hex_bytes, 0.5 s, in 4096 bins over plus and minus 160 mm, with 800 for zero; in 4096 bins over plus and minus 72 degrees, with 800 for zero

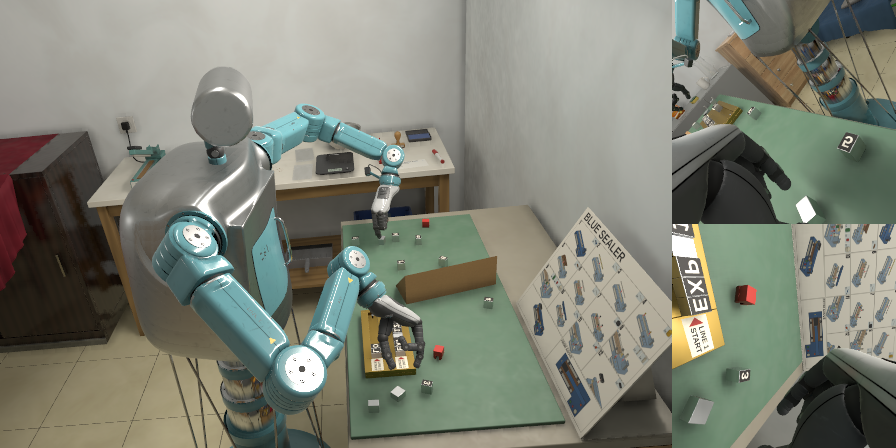R 59 803 858, -2 76 -65, 98 13 12, 21, tips 15 22 124, 15 72 125, 6 43 74. L 55 856 1490, 0 100 0, 35 0 94, 23, tips 15 -21 124, 16 -73 125, 6 -44 74. Base. Camera 912, -5 48 87, 100 10 0

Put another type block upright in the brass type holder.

8E47FA89F978803A27C84800800800800800800800800800800800800800800800C38800800800800800800800800800800800800
